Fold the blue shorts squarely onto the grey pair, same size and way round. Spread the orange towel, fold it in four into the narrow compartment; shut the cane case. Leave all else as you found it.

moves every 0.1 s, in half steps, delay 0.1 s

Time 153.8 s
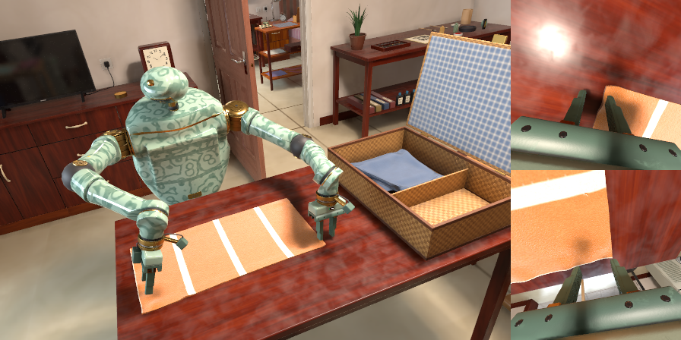C530 R403689425474594479543491410050e355622474 L535699473494599486410489459034e529655552

R477468518510496480500 L492454526501480502500
R479470517510496480500 L492454526502480504500
R477472518508498480500 L491456527502480504500
R476480525506498486500 L490468534502476504500
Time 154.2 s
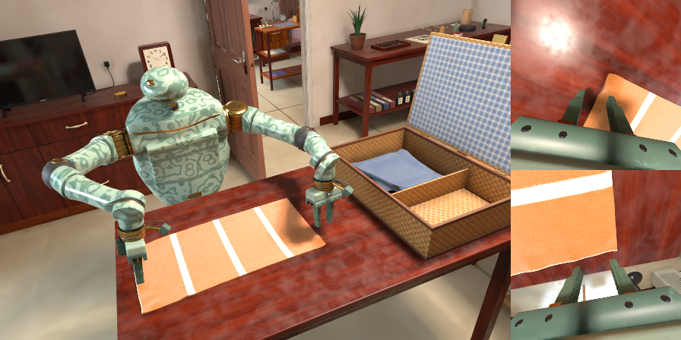C530 R398682429491598485543490410047e341620476 L533688478494599486417488445038e533650557

R474488533505498493497 L486480540503472505500
R475492536505498496500 L485486543503472507500
R474492537505496496500 L486488545503472507503
R474492537504496494500 L484486545503470505500
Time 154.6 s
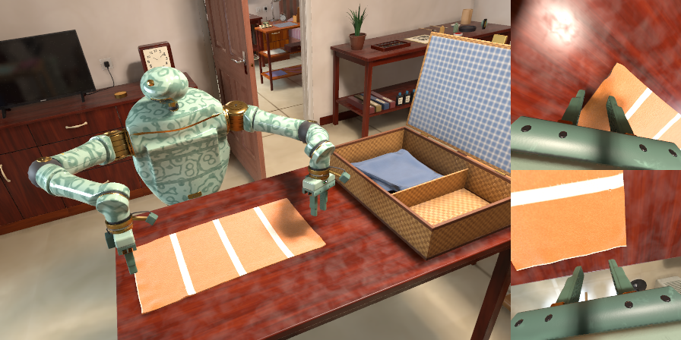C530 R392679435498599488544490411044e330619479 L531683486494599487430486430038e537647564

R474492537504498494500 L484486545503470505500
R474492537505498496500 L485486543505470506500
R474492537505496496500 L485486543505470506500
R474492537506496495500 L483488544503470505500
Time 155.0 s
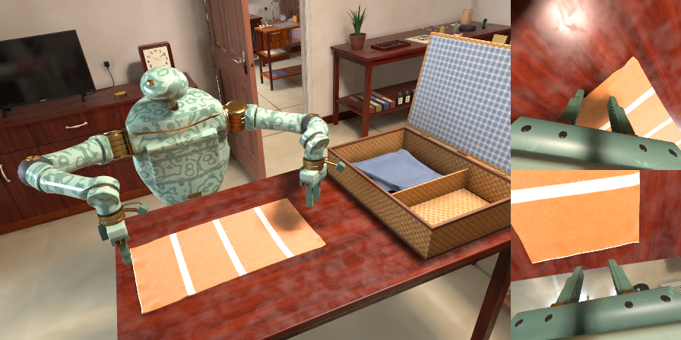C530 R387677443503599490546490412044e320619483 L528680496493599487448486416041e541644573

R474492539504498494500 L483486544503470505500
R476492538504498494500 L485486543503470507500
R475492536505496496500 L485486543503470507500
R474492537505496496500 L485486543503472505500
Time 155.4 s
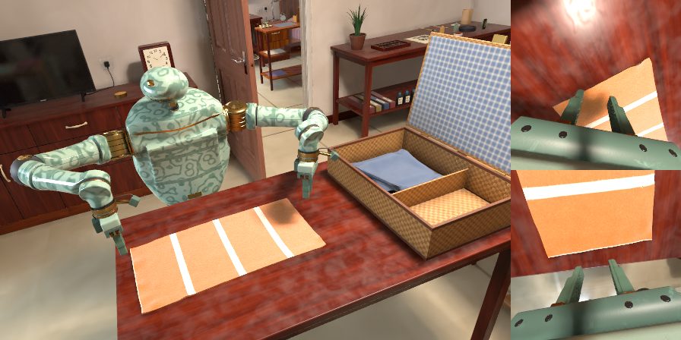C530 R381675451508599493547490412044e311620488 L524678505492599488470486406041e543641581

R474492537504496494500 L483486544503472505500
R474492537504496494500 L484488545505470506500
R475492536505498496500 L485488543505470506500
R475492536505498496500 L485486543503472505500
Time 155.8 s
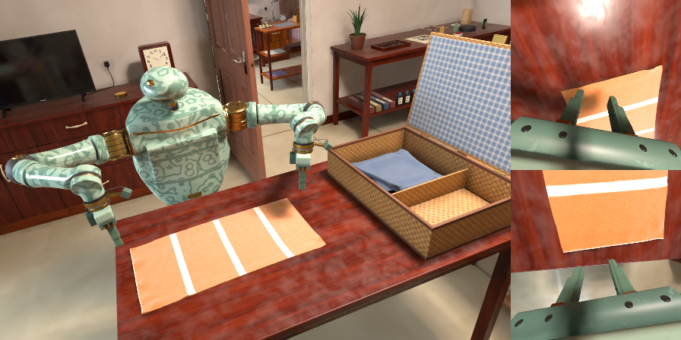C530 R375674459513599496549490414044e302622494 L521675515491599488493487401041e544638590

R476494534505496496500 L486486540503474505500
R484496523 L492492526502482504500
L497498508
hold
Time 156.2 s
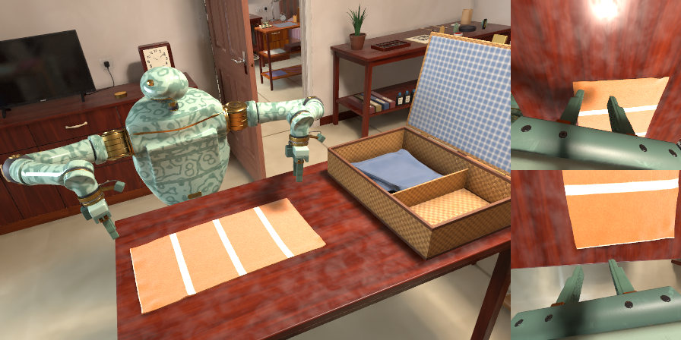C530 R370672466516599498551491414044e297624499 L519672523490599488512489401041e544636597

hold
R502514513501502502497 L488514508503496496500
R505528524499504503495 L478528515505490496500
R507534528500504504500 L475534517505488496500
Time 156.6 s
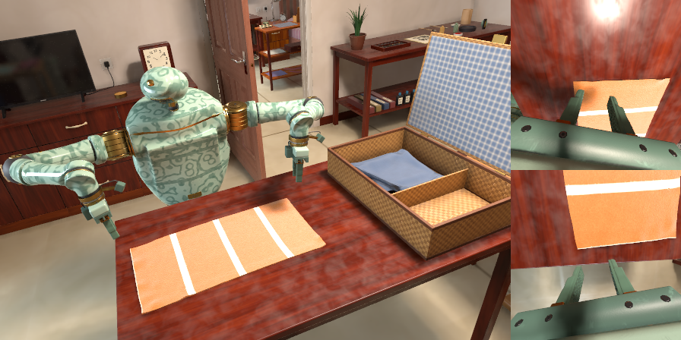C530 R371674467515599499550491414041e297624499 L518674523491599489513490401041e544636597

R509534527500504504500 L476534518504488494497
R508534525500504504500 L474534519504488494500
R507534528500504504500 L474534519505488496500
R507532528 L475534517503488496500
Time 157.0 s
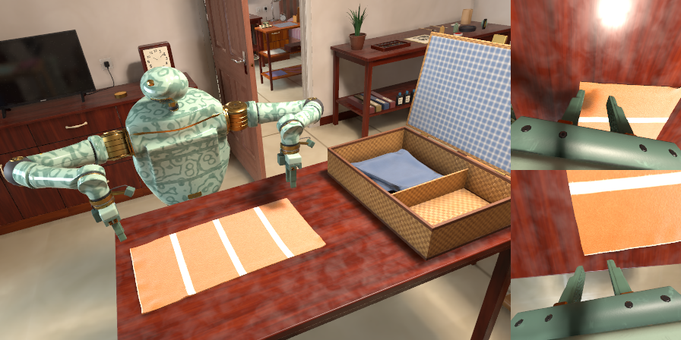C530 R372682472511599498548493412039e297626498 L512682527496600491522492403038e544638598

R507532528499502503497e506490495 L475534517503488496500
R509534527500504504500e517460490 L476532518504488494500
R509530527500504504500e524440491 L477530518504488494497e501502493
R502518517e515456495 L486518511e501504493
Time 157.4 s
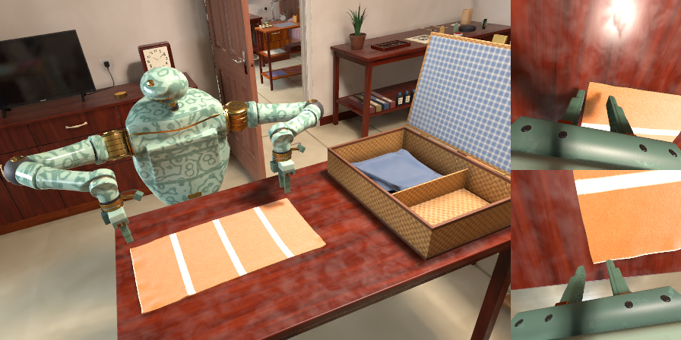C530 R374690478508600497546494411036e300623496 L507690531500600494531494405038e544640597

R498504505
hold
hold
hold
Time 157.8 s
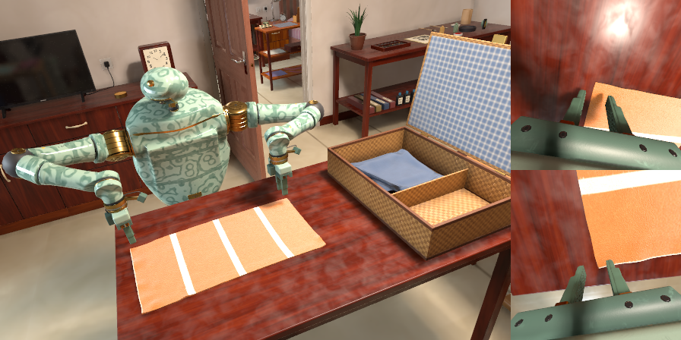C530 R375692480507600497545494411036e302617496 L505692532502600495534494406035e544640596

R500500500
hold
hold
R502512499498498501500 L499514498
R505526496499494503500 L500528496
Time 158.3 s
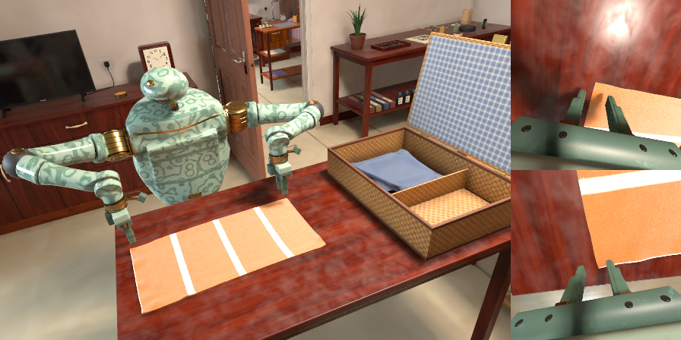C530 R375692480507600497545494411036e302617496 L505692532502600495534494406035e544640596

R505532493499494503500 L502532495
R504530494498494501500 L500530496
R501522497 L499520498
R500514500 L500512500
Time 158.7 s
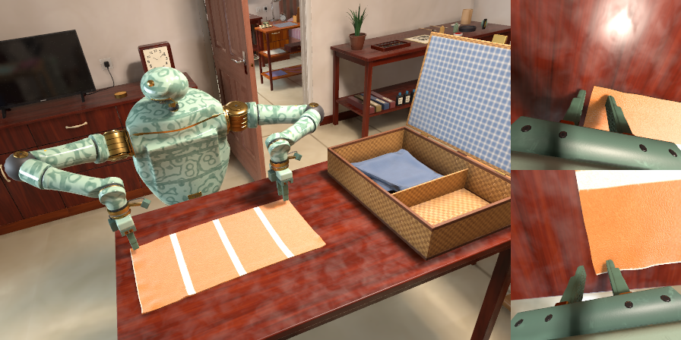C530 R376699479505600497549494413036e305619492 L505699531502600495534495406035e544643595

R500508500e499516498 L501508502
R500508500e499518498 L501508502
R498510501e497512499 L500508500
R499508503e504506498 L498506501
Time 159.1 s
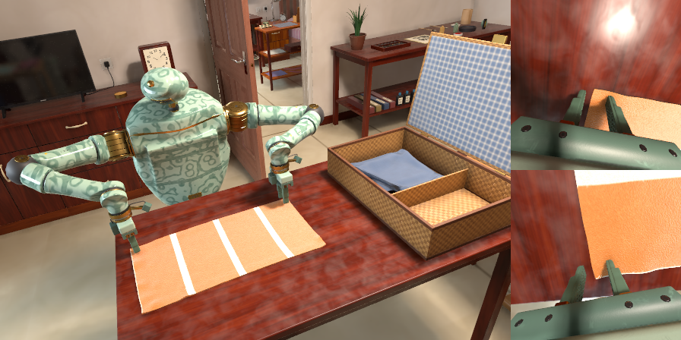C530 R376701479505600497550494413036e305622492 L505701531502600495534494406035e544644595

Re503504496 L498504501
R500502500
R500502500
hold
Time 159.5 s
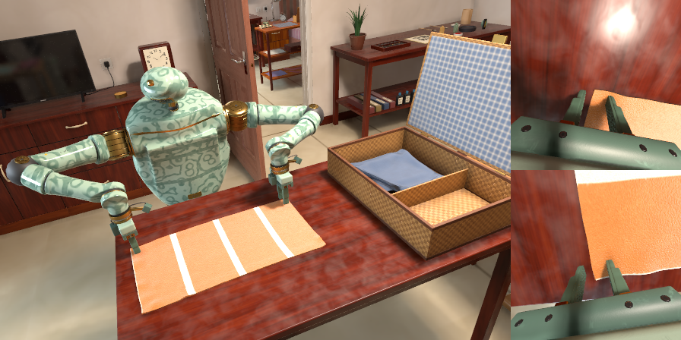C530 R376702479506600496550494413036e305623492 L505702531502600494534494406035e544644595

R500502500501500502494 L500504500502500499495
R502502499500500500500
R503502496500500500494 L501502497500500500494
R502502495497500499500 L502504495498500501500
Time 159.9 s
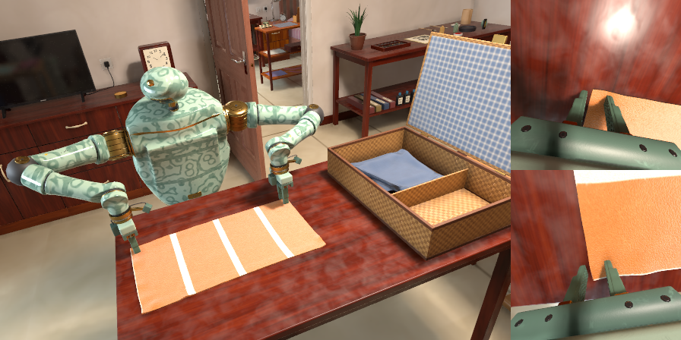C530 R376702479506600496550494413024e305623491 L505702531503600494534494406024e544644594

R502502495497500499494 L502504495498500501493
R504502494 L502502495499500498500
R504502494498500501493 L502504495499500498493
R504502494497500499500 L504504494497500499500
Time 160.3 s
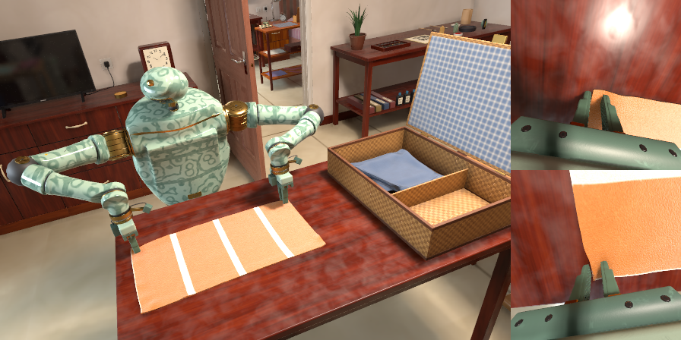C530 R377702478506600494550492414013e305623491 L505702530503600493534492406013e544644594

R502502495497500499495 L504504494497500499495
R502502495 L502504495
R503504492 L504504494499500498495
R503504492497500499500 L504504494497500499495
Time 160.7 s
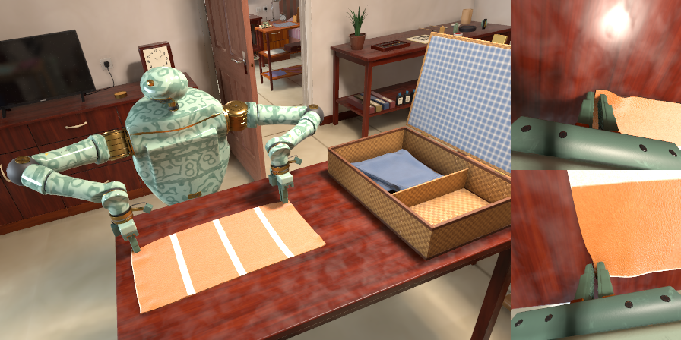C530 R377702477506600493550491414008e306622491 L506701528503600491534491406007e544644594

R504504494 L504508494
hold
L503508496
hold
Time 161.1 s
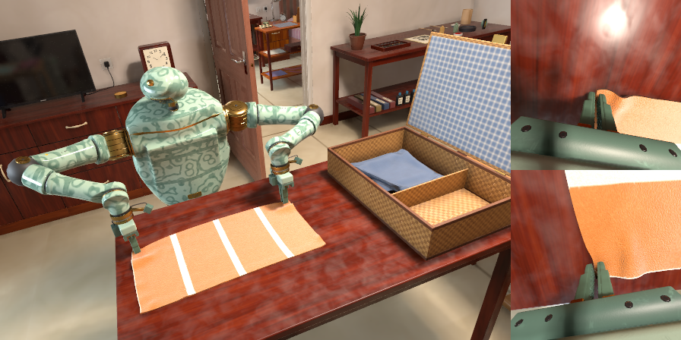C530 R378702476507599491550489414008e306622491 L506701528503599490534489407006e544644594

hold
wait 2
R501496497 L504500498
R500488496 L503494496
R500484496499498498500 L503490496
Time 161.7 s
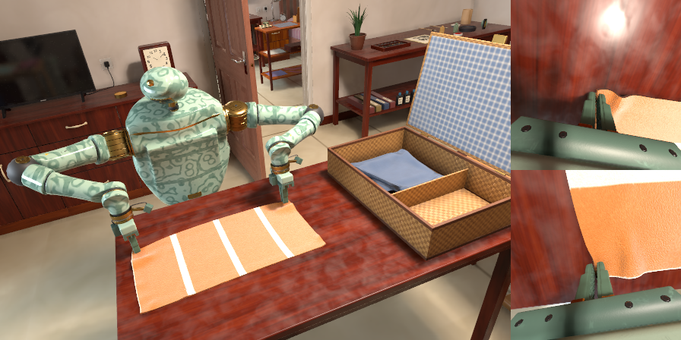C530 R378701476507599492550489414006e306622491 L506700527503599490534489407004e544644594

R501482497499498498495 L504486498
R502482499 L502484499
R501482497500498500500 L502482499
R501480497 L501482497
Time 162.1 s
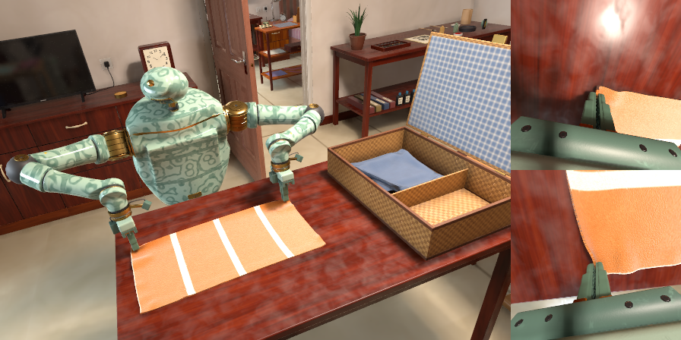C530 R378698475508599492551489415003e305621492 L506697527503599490534490407003e544643593

R501480497500498500500 L501482497
R499482498502498499500 L501482497
R499484498 L502482499
R500490500499498498500
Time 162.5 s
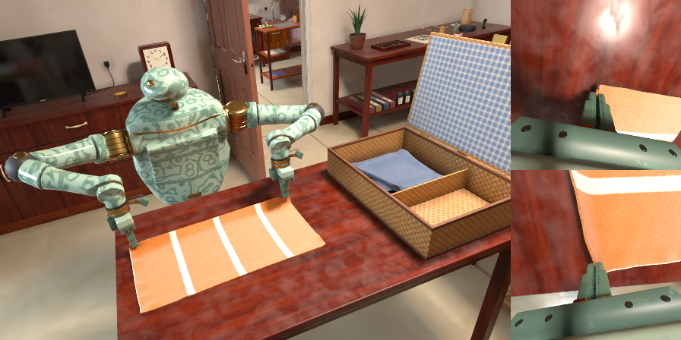C530 R378693474508599493552489415003e304620493 L507693526504599490534490407003e544642593

hold
L498500501
hold
hold
